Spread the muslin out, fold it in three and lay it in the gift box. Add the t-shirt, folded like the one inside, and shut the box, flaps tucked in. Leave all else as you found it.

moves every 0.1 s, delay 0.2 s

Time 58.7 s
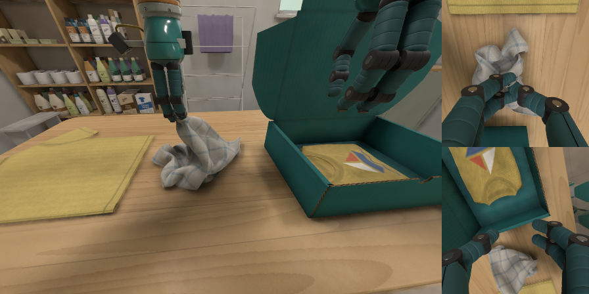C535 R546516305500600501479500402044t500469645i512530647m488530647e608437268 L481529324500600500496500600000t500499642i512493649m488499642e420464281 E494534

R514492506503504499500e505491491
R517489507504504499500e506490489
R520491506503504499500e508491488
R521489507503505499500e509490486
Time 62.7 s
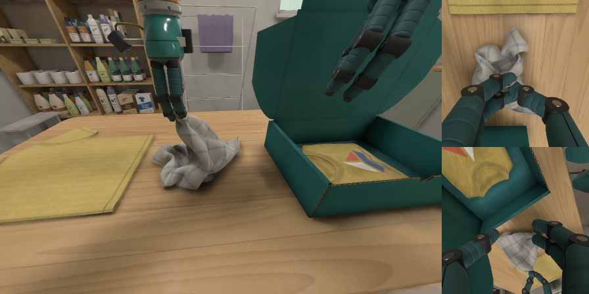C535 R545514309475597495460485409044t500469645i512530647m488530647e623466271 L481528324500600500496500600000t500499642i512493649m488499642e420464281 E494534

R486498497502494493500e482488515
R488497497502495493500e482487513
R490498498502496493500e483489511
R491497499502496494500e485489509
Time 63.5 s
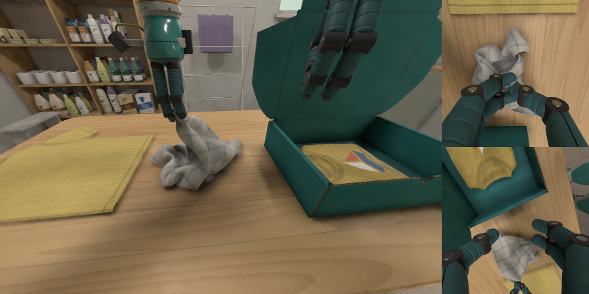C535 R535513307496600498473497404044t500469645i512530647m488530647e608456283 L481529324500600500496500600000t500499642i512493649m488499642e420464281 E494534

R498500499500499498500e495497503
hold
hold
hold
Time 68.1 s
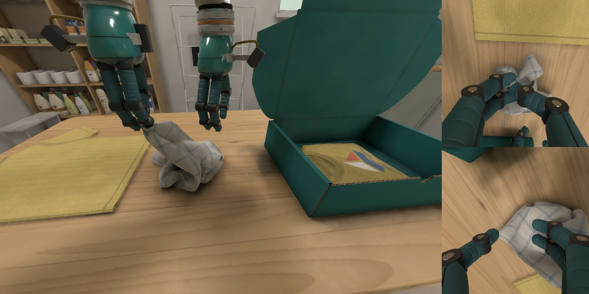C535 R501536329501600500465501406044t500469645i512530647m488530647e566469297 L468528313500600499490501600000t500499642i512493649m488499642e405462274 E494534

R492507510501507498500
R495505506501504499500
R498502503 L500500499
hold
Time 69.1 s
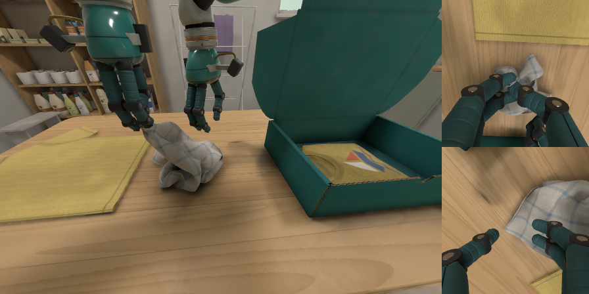C535 R495540336505600501451503413044t500469645i512531647m488531647e555471297 L468528313500600499490501600000t500499642i512493649m488499642e404462274 E494534

R497507505498500503500
R496508505499500503500
R497508505499500503500
R497508504499500503500
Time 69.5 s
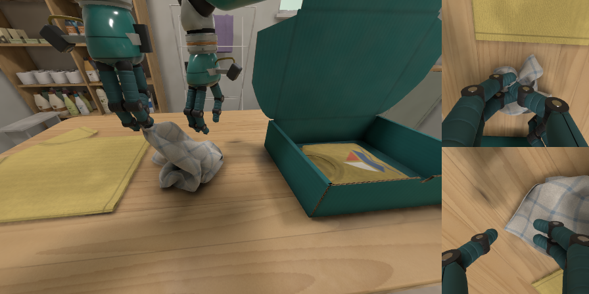C535 R494543338503600499451500413048t500467645i512532647m488532647e554473296 L468528313500600499490501600000t500499642i512493649m488499642e404462274 E494534

R498509503
R498509503500500501500
R499509503
R499510501
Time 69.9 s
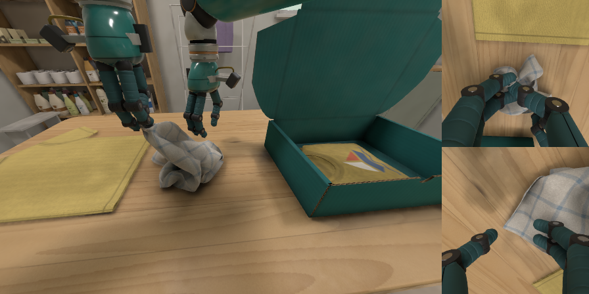C535 R493547339499600497451497413048t500467645i512532647m488532647e552476296 L468528313500600499490501600000t500499642i512493649m488499642e404462274 E494534

R499511501
R499510501
R500509501
R500510501
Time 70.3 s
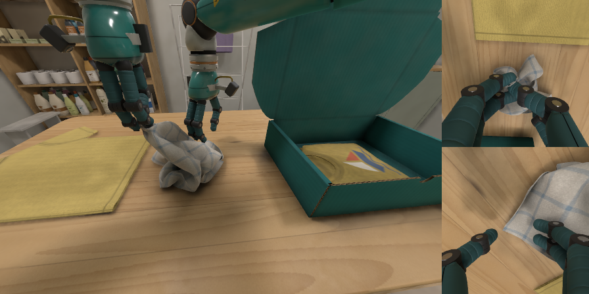C535 R493551340499600497451497413048t500467645i512532647m488532647e550478295 L468528313500600499490501600000t500499642i512493649m488499642e404462274 E494534

R500510500
R500507500
R500504500
R500502500
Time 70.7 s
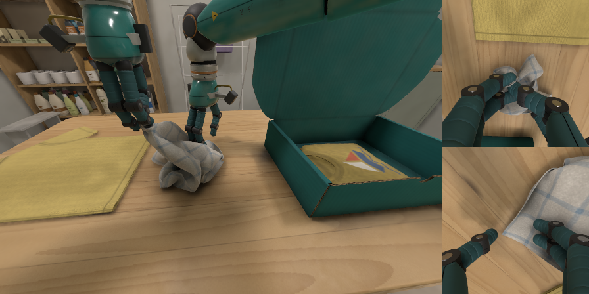C535 R493555340499600497451497413048t500467645i512532647m488532647e549481295 L468528313500600499490501600000t500499642i512493649m488499642e404462274 E494534

hold
hold
hold
R500502500
R500503500
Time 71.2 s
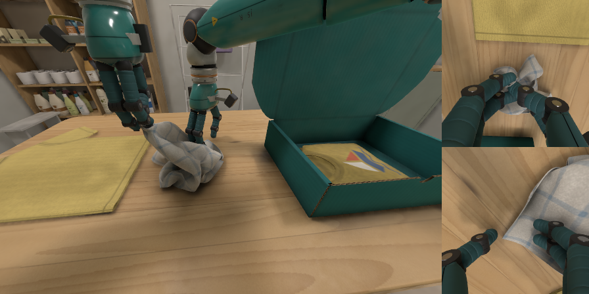C535 R493556340499600498451497413048t500467645i512532647m488532647e549481295 L468528313500600499490501600000t500499642i512493649m488499642e404462274 E494534

hold
hold
R500500500
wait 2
R500502500
R500503500
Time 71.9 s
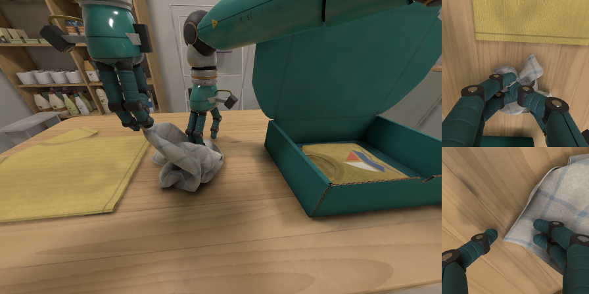C535 R493557340499600498451497413048t500467645i512532647m488532647e549482294 L468528313500600499490501600000t500499642i512493649m488499642e404462274 E494534

R500503500
hold
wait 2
R500501500499500500500t500504500i500496500m500496500
Rt500505500i500495500m500495500
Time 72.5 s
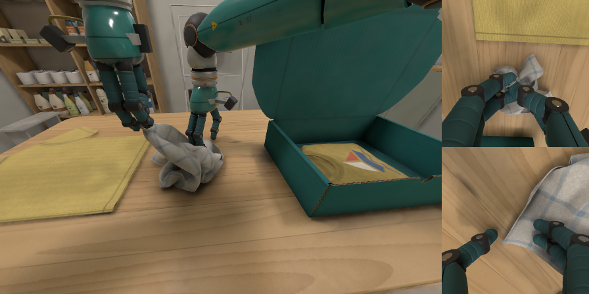C535 R492558340499600497451497413048t500467645i512532647m488532647e548482294 L468528313500600499490501600000t500499642i512493649m488499642e404462274 E494534

R500502500i500495500m500495500
Rt500505500i500495500m500495500
Rt500505500i500495500m500495500
Ri500495500m500495500
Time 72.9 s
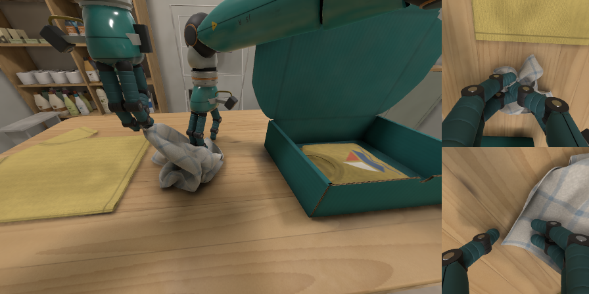C535 R493558340499600497451496413041t500470645i512528647m488528647e548482294 L468528313500600499490501600000t500499642i512493649m488499642e404462274 E494534

Rt500505500i500495500m500495500
Rt500505500i500495500m500495500
Rt500505500i500495500m500495500
Rt500505500i500495500m500495500
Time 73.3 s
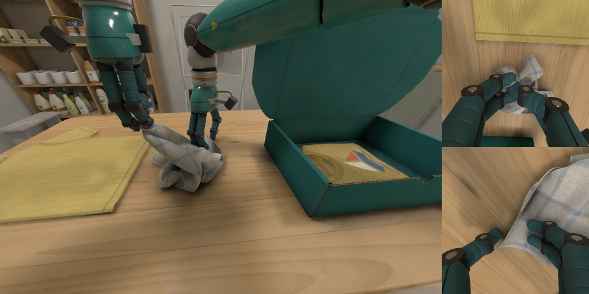C535 R493558341499600497451497413032t500473645i512523647m488523647e548482294 L468528313500600499490501600000t500499642i512493649m488499642e404462274 E494534

Rt500505500i500495500m500495500
Rt500505500i500495500m500494500
Rt500505500i500495500m500494500
Rt500505500i500495500m500494500
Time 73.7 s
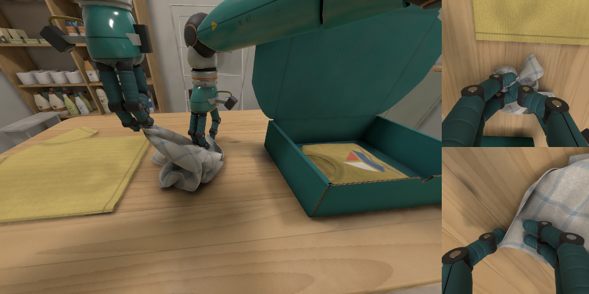C535 R493558341499600497451497413022t500478646i512517647m488518647e548482294 L468528313500600499490501600000t500499642i512493649m488499642e404462274 E494534

Rt500505500i500495500m500494500
Rt500505500i500495500m500494500
Rt500505500i500495500m500494500
Rt500505500i500495500m500494500
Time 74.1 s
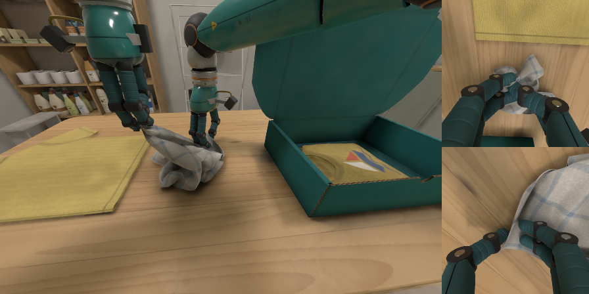C535 R492558340498600497451496413012t500483646i512512647m488512647e548482294 L468528313500600499490501600000t500499642i512493649m488499642e404462274 E494534

R501502501500500500500t500505500i500495500m500494500
Rt500505500i500495500m500493499
Rt500505500i500494500m500493499
Rt500506500m500498499
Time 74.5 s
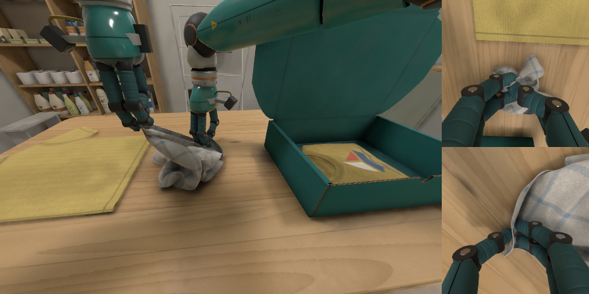C535 R492558340498600497451496413001t500489646i512506647m488507647e548482294 L468528313500600500490500600000t500499642i512493649m488499642e404462274 E494534

Rt500506499
Rt500503499m500497499
Rt500511494i500489495m500490496
Rt500518490i500484492m500484493
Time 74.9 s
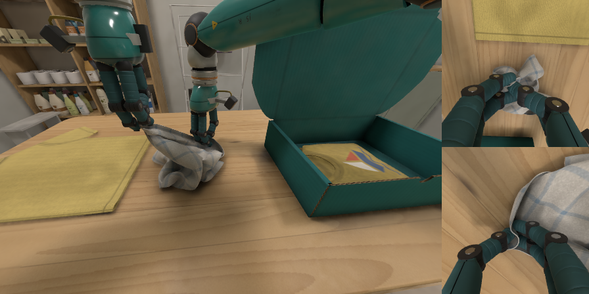C535 R492557340498600497451496413000t500492647i512505648m488505647e548482294 L468528313500600500490500600000t500499642i512493649m488499642e404462274 E494534

Rt500523486i500480489m500481490
Rt500522487
Rm500482491
hold
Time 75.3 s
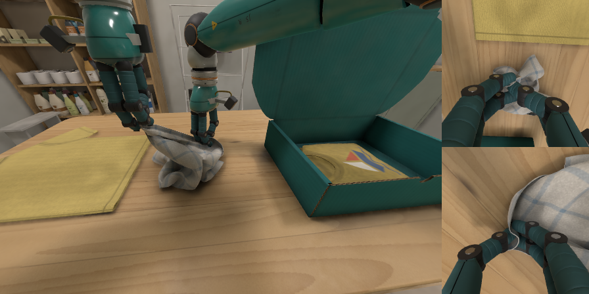C535 R492558340498600496451496413000t500493646i512504647m488504647e548482294 L468528313500600499490501600000t500499642i512493649m488499642e404462274 E494534

R501501500
R501497499501499499500 L500499501
R502491498502498499500 L500497502
R503483496502497499500 L501494503
R505478494503496499500i500482491 L502493503
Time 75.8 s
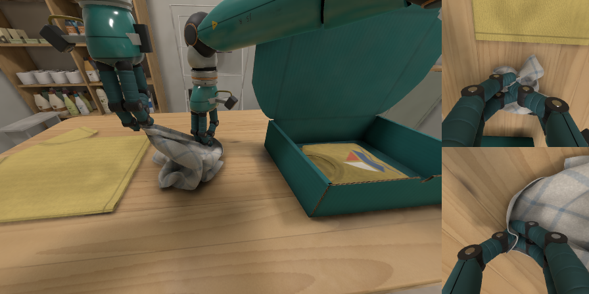C535 R493557340499600497452497412000t500493645i512503647m488503647e549482294 L468528313500600499490501600000t500499642i512493649m488499642e404462274 E494534

R506478493503496499500 L502493503
R508479492502495499500 L501494503
R510479491501495500500 L501494502501499500500
R513481491501495500500 L501494501
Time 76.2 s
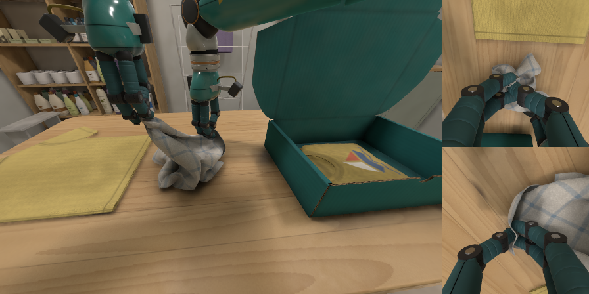C535 R494550338500600501456501410000t500493645i512503647m488503647e555476296 L468525314500600500490500600000t500499642i512493649m488499642e405461274 E494534

R515482490501495500500 L501494501501499501500
R515483490500495500500 L501495501502499501500
R515483490500495500500 L502495500
R515483490501495500500 L501494500502499500500
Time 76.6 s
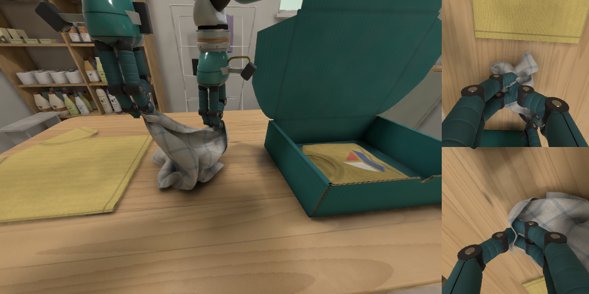C535 R500540334500600504464504407000t500493645i512503647m488503647e565471297 L469522315500600501489499599000t500499642i512493649m488499642e406459275 E494534

R514482491501496500500 L501493501502499500500
R514481492501496499500 L501493501502499500500
R512480492502495499500 L501492501502499500500
R510479492502495500500 L501490501503499500500
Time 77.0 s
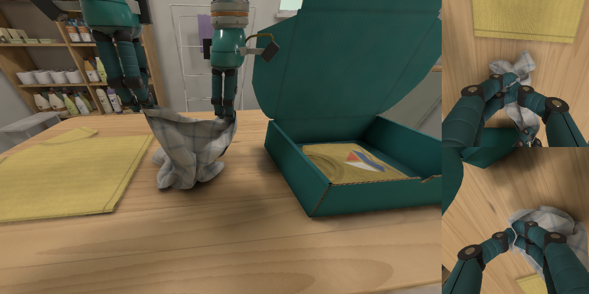C535 R506532330499600505470505405000t500493645i512502647m488503647e574466297 L469520316499600504488496599000t500499642i512493649m488499642e406458274 E494534

R509478493502496500500 L501489501503498500500
R508478494503496500500 L501488500503498500500
R507477494504496500500 L502486500504498500500
R506477494504496500500 L502484501505498500500
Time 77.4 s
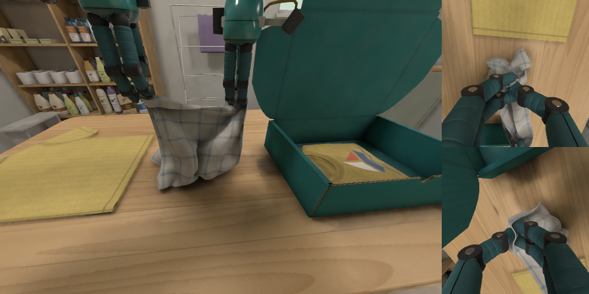C535 R511523327499600509477508403000t500494645i512502647m488503647e581461295 L470515316499600508486492599000t500499642i512493649m488499642e406456274 E494534

R505476494505496499500 L502483501505498500500
R505477494505497499500 L501483500506498500500
R505476495506497500500 L501482500506498500500
R505476495506497500500 L501481501506497500500
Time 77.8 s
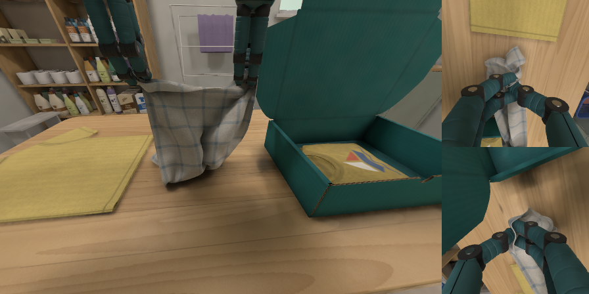C535 R513514325498599514482514403000t500494645i512502647m488503647e586455293 L470510316499599514484486598000t500499642i512493649m488499642e405452273 E494534

R504476496506497500500 L502480501506498501500
R503476497506498500500e506484494 L502480500507498501500
R503476498506498500500e505483494 L501480500507498500500
R502475498506498500500 L501479501506498500500
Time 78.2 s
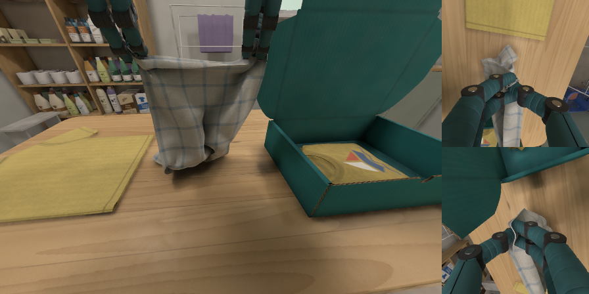C535 R516502323498597525487524404000t500494645i512502647m488503647e589449291 L471500317497597524480476595000t500499642i512493649m488499642e405447272 E494534

R501476499507499500500 L500480501506499500500
R501475499507499500500 L501478502507499500500
R501475499507499500500 L501478501507499500500
R501476500507499500500 L501477501507499500500
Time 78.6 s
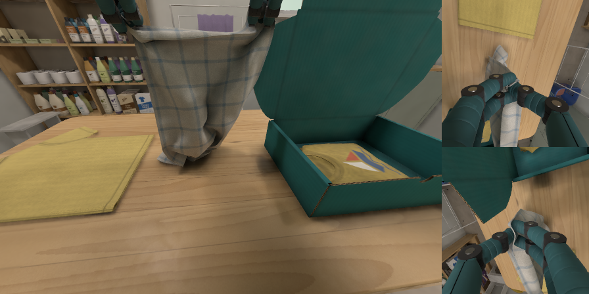C535 R516491322497594534489534406000t500494645i512502647m488503647e591443289 L471491317496594533478467592000t500499642i512493649m488499642e404443270 E494534

R501476501507499500500 L500477502508499500500
R501476500508499500500 L500477502508499500500
R501476500508499501500 L501476502508499501500i500530482
R501476501508500501500 L501475502508499501500e502485494
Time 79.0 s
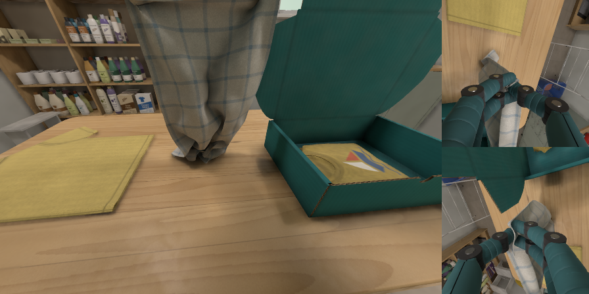C535 R517480323496590544491543410000t500494645i512502647m488503647e592438287 L472481318496590544477457587000t500499642i512493649m488499642e404438268 E494534

R501476502508500500500 L501476502508499500500
R500477502508499500500 L500476502508499500500
R499478503508499501500i500482490 L499477503508499500500
R499478503508500501500 L500476503507500500500
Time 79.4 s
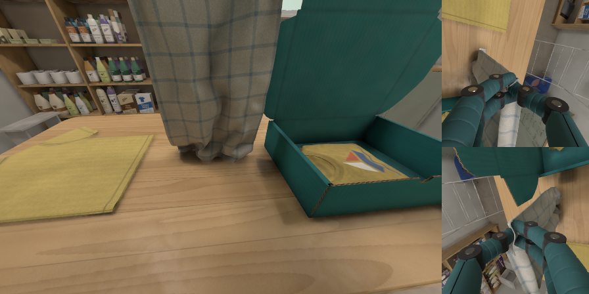C535 R517470323495584554491554416000t500494645i512502647m488503647e593433284 L472471319494584554476446581000t500499642i512493649m488499642e404433266 E494534

R500483502506500500500 L500481502506500501500
R500490501504500500500 L500488501504500501500
R500495501 L500495501502500500500
hold
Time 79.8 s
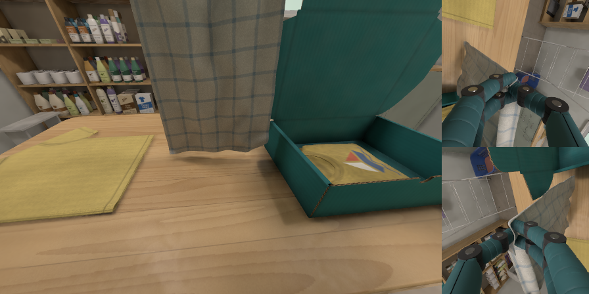C535 R517461325494577563491562422000t500494645i512502647m488503647e593430283 L472461321494578562476438575000t500499642i512493649m488499642e405429264 E494534

L500500500
hold
hold
hold
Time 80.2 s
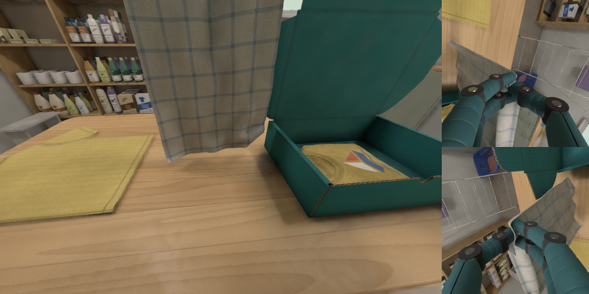C535 R517460325494576564491564423000t500494645i512502647m488503647e593429282 L472460321494577564476437574000t500499642i512493649m488499642e405429264 E494534

hold
E500499
E503486
E509459
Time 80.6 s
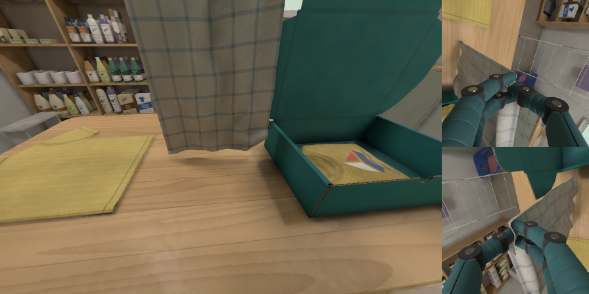C535 R517460325494576564491564423000t500494645i512502647m488503647e593429282 L472460321494577564476437574000t500499642i512493649m488499642e405429264 E494534

E516429
E520411
E519415
E513440
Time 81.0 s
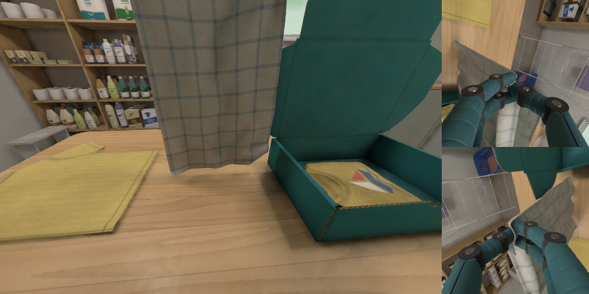C527 R520462324496576564489564424000t500494645i512502647m488503647e595432279 L474462321495577564478437574000t500499642i512493649m488499642e406431266 E496527

hold
hold
hold
hold
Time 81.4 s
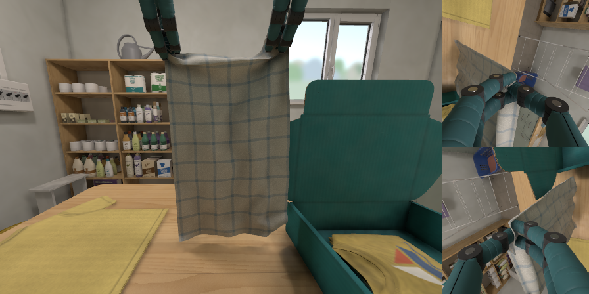C510 R525469322500576565484564425000t500494645i512502647m488503647e598438273 L480469322499577564482437575000t500499642i512493649m488499642e408438271 E500509

hold
hold
hold
hold
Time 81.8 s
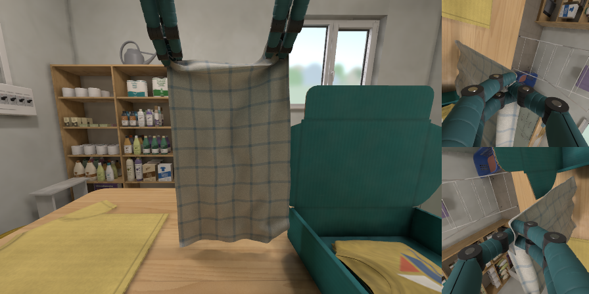C509 R526469322500576565484564425000t500494645i512502647m488503647e598439273 L480469322499577564483437576000t500499642i512493649m488499642e408438272 E500509

hold
R494500503 L494499503
R488499507501500500500 L487498507501500500500
R481499511 L480497511
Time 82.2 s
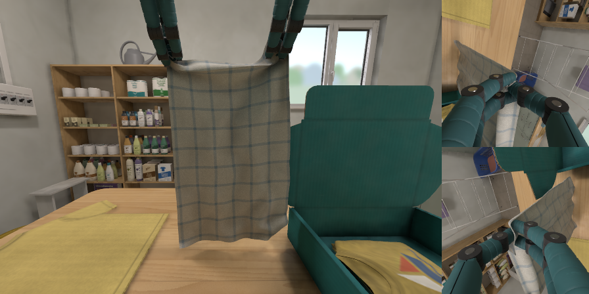C509 R526469322500576565484564425000t500494645i512502647m488503647e598439273 L480469322499577564483437576000t500499642i512493649m488499642e408438272 E500509

R477499514502500500500 L477496514502500500500
R478499518502500500500 L479497518
R483499522502500500500 L483498522502500500500
R490500526503500500500 L490499526503500500500
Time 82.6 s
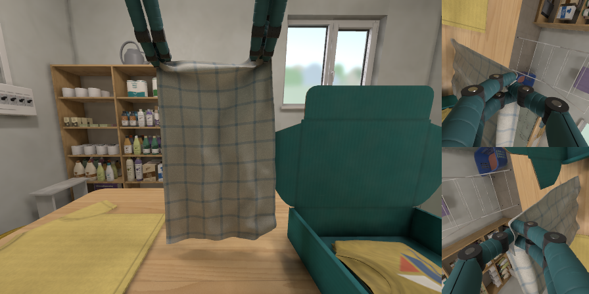C509 R518469327500575566484565426000t500494645i512502647m488503647e591439276 L473468327499576565483436574000t500499642i512493649m488499642e403440269 E500509

R496500528503500500500 L496499528503500500500
R499500528503500500500e494502503 L499500529503500500500
R499500529503500501500 L499500529503500500500
R499499529503500501500 L499500528503500500500e508502506
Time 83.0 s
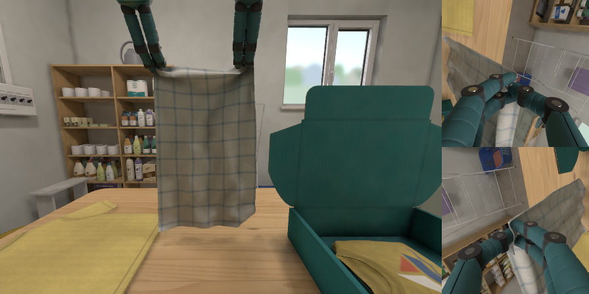C509 R513468337500573568484567428000t500494645i512502647m488503647e584440280 L468467338499574568483433573000t500499642i512493649m488499642e402442270 E500509

R499500528503499500500 L499500529503500500500e508501506
R500500528503499500500 L499500529503500500500
R500501529503500500500 L499501529503500500500
R499498529503500500500 L500499528503500500500
